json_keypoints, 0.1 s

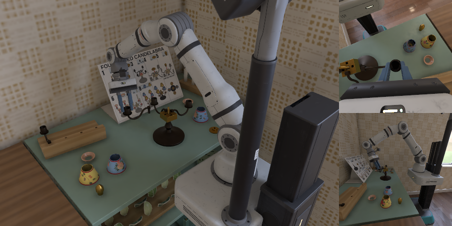R 550 123 195, -48 18 -86, 32 95 2, 28. Base. Camera -419 694 928, 64 -53 -56, -64 -77 -1
{"arm": {"points": [607.8, 101.2, 298.0, 542.8, 100.2, 194.4, 557.8, 145.5, 195.4]}, "base": [0.0, 0.0, 0.000]}

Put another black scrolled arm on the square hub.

{"arm": {"points": [571.1, 77.2, 303.3, 508.5, 75.5, 200.4, 510.8, 96.1, 200.8]}}
